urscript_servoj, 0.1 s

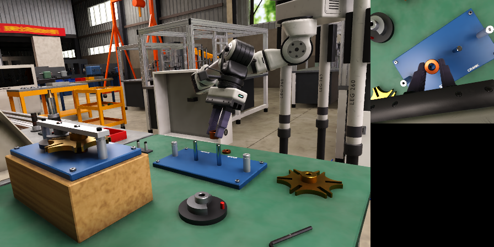R joints 48 74 -83 130 57 -99 -107, 685 109 907, 42 1 -91, 3 -100 0, 27. Torso joints 636. Base. Camera 1079 691 1091, -45 -87 -22, -88 47 -7
servoj([0.8292, 1.2871, -1.4541, 2.2697, 0.9956, -1.7338, -1.8653])
rq_move(193)
set_torso([0.636])
set_base([0.000, 0.000, 0.0000])

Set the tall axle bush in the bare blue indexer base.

servoj([0.8082, 1.2783, -1.4719, 2.2631, 0.9766, -1.7257, -1.8572])
rq_move(255)
